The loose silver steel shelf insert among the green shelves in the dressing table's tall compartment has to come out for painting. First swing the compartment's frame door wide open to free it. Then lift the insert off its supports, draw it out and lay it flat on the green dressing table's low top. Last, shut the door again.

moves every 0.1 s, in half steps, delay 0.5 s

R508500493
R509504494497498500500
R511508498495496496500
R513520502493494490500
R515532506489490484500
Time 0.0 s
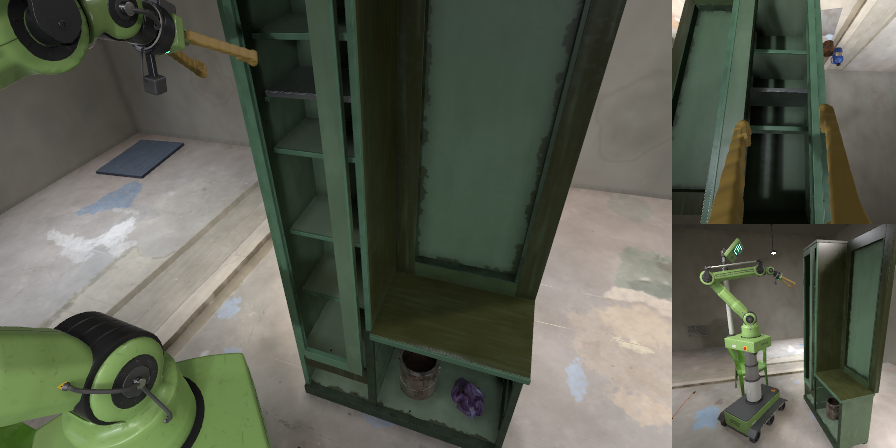C538 R446554444532553579405520525096e370535259

R518540509484486481500
R522548511481484476500
R523552510480482473500
R522552507482482471500
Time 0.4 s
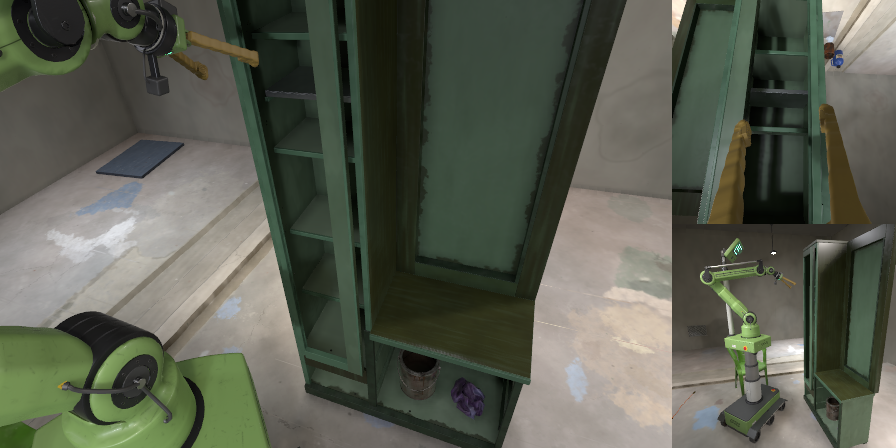C538 R447556445532554578406525522096e371534260

R521552506483482472500
R518550503483482472500
R517552500483482472500
R517552500483482472497
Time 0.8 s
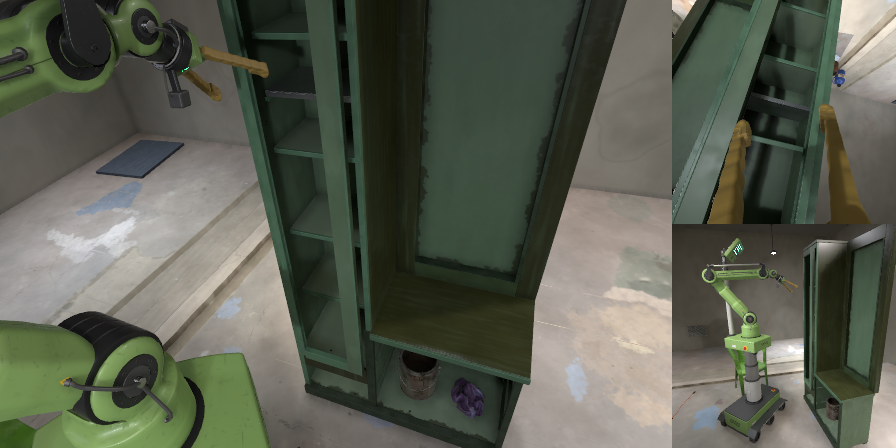C538 R450566448534558574410543507096e373530265

R518550499484482471500
R517550498484482471500
R516548495486482472500
R516550495486482472500
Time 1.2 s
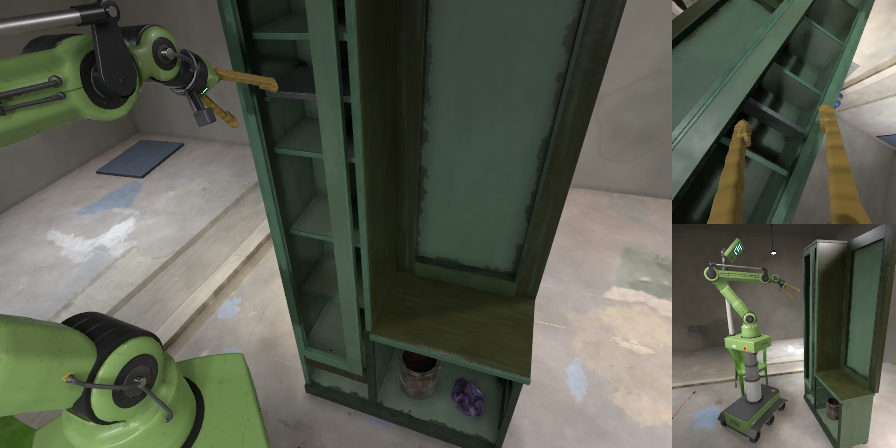C538 R453577450536559572421560491096e375527268

R516550495484482471500
R515548494484482471500
R515546494483482472500
R515546494483482472500
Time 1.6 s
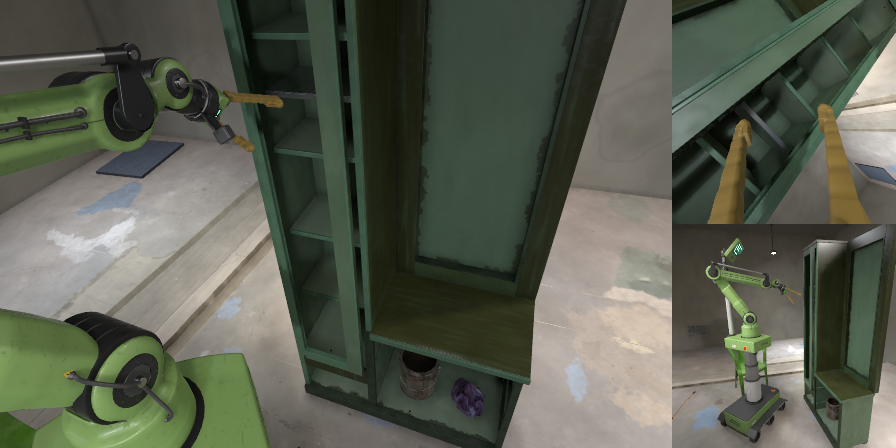C538 R456588451540558571438574473093e377525271

R515546494483482472500
R515546494483482472497
R515544494483484472500
R513542492483484472500
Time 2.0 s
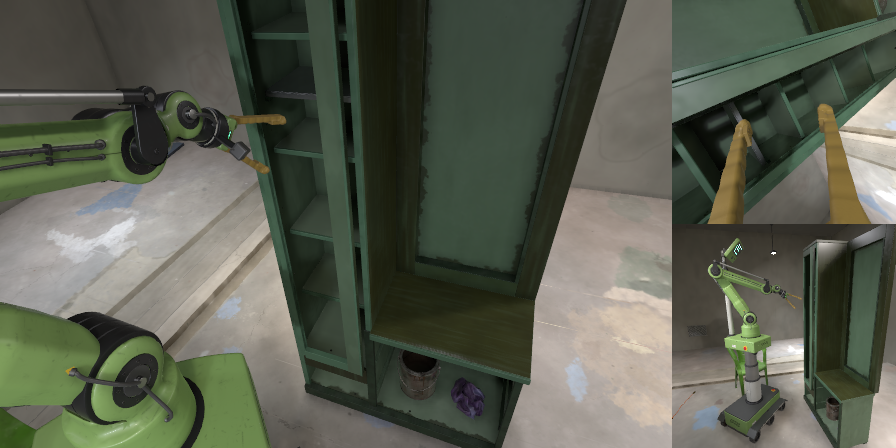C538 R459601450544556570465582456093e380521277

R513542492483482472500
R516542492483482472500
R515540494483484472500
R515538494484484471500
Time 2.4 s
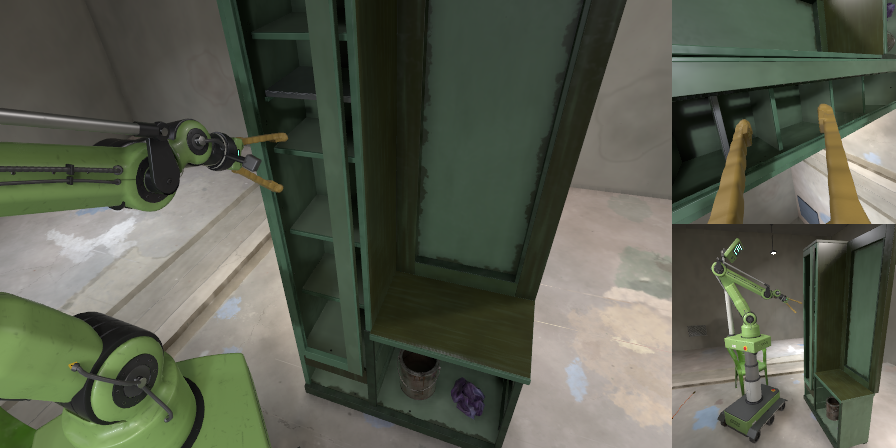C538 R462612450547555569490581443092e383516285

R516536495484484471500
R518532496483484472500
R520530497482484471500
R523530500480484473500
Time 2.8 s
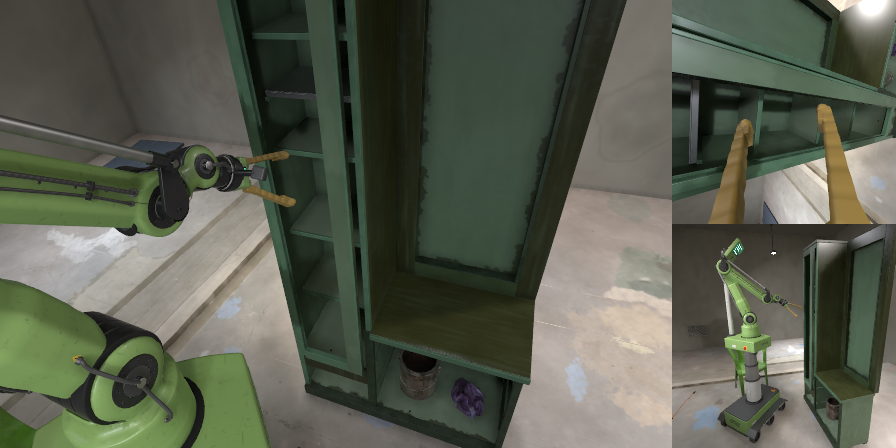C538 R464621449550552569515573434090e387512295

R526526502480484473500
R528524503480484473500
R530522507479484474500
R532520511479486474497
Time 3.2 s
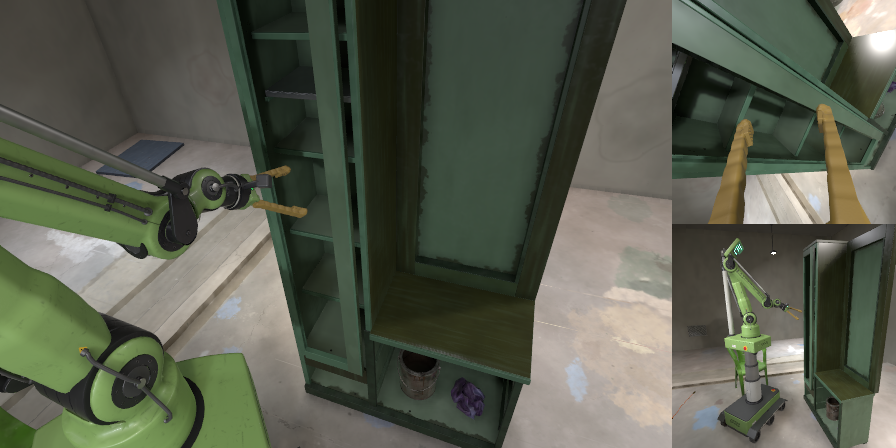C538 R467628449553548570537561430090e391508306

R535516514478486473497
R537512517478484473500
R537510517480486477500
R535510516480488480500
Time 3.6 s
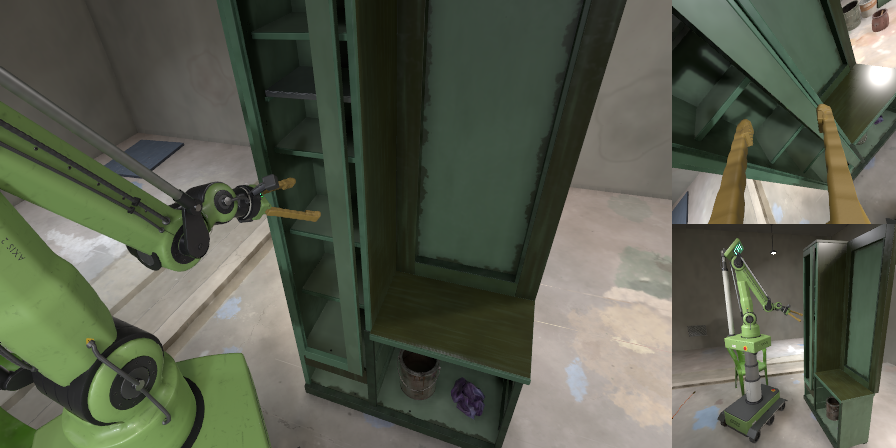C538 R472635451555547569559537428090e400504326

R528506513485490484500
R518502509490494490500
R510500503
hold
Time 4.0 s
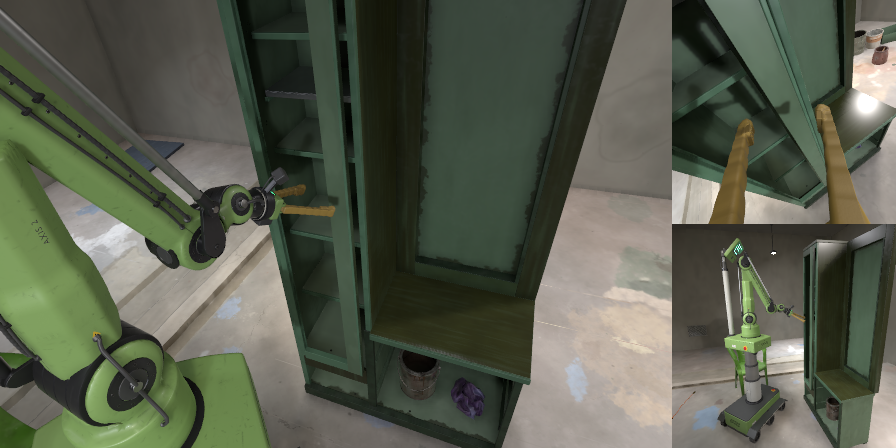C538 R480639455557546568572512432087e407504339

R505498496500500500500
hold
hold
hold
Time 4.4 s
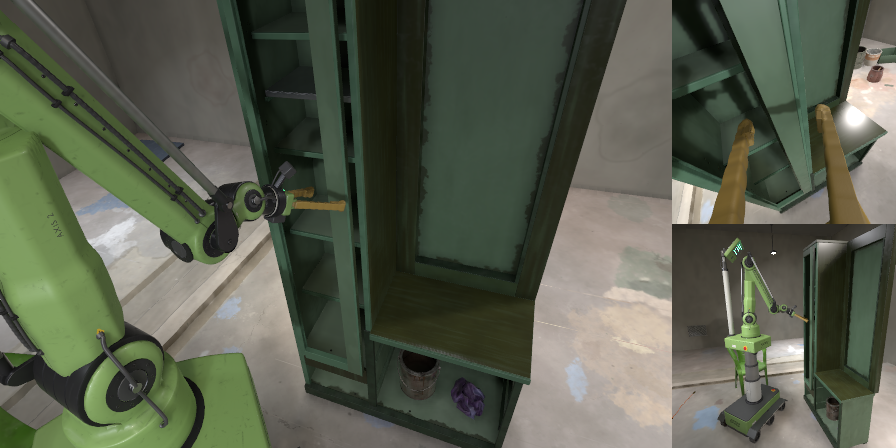C538 R483640458557547567576500435087e409504343

hold
R505498494
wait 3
R507498500
R511500506
R516502515
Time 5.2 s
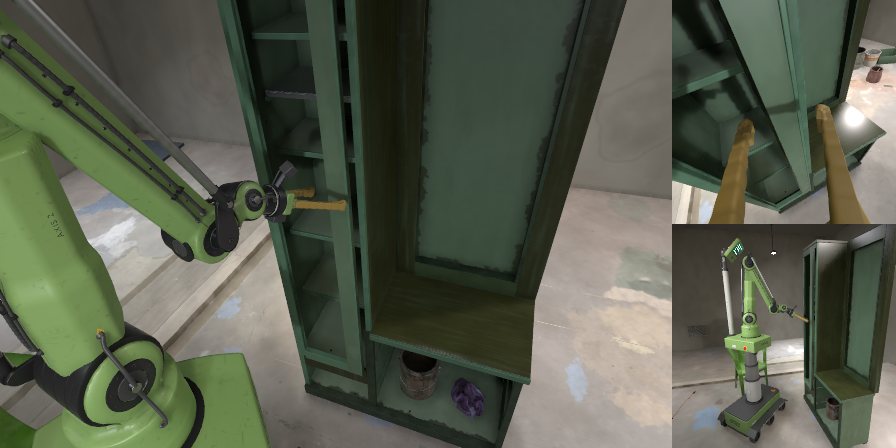C538 R484640458558547567576500435087e409504343

R522504524
R527506530500498500500
R529506534
R527506530
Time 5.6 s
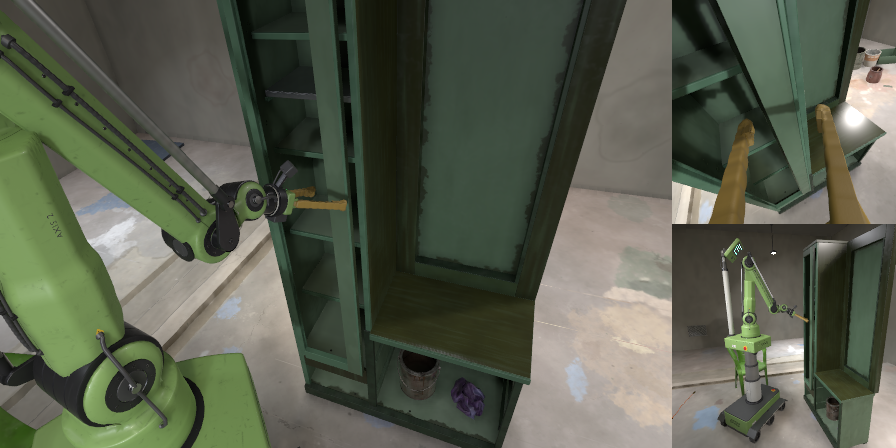C538 R484640458558547567576500435087e409504343

R524504525
R517502518
R511500508
R506500502
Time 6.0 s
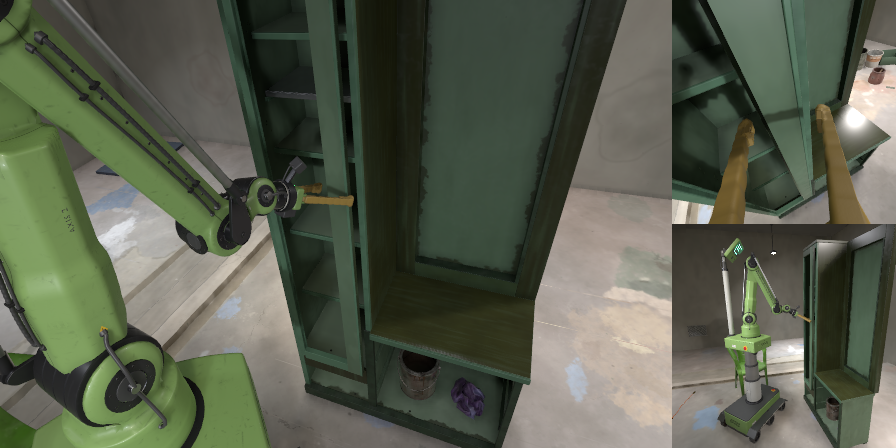C538 R489641466557547567576500435087e415505351

hold
hold
R502498497500500500460
R504498498500500500460
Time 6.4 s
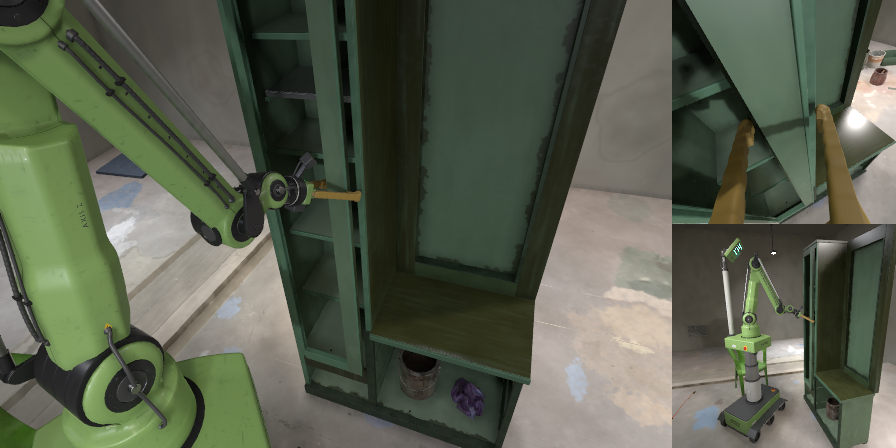C538 R493642470557547567576500435087e417506356

R502498497500500500460
R502498497500500500464
hold
hold
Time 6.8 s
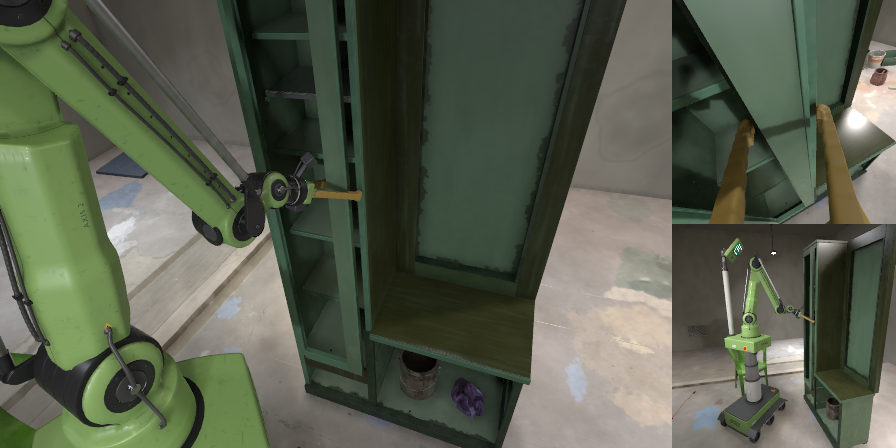C538 R493642471557547567576500435087e418506356

R502500497
hold
hold
R500500493
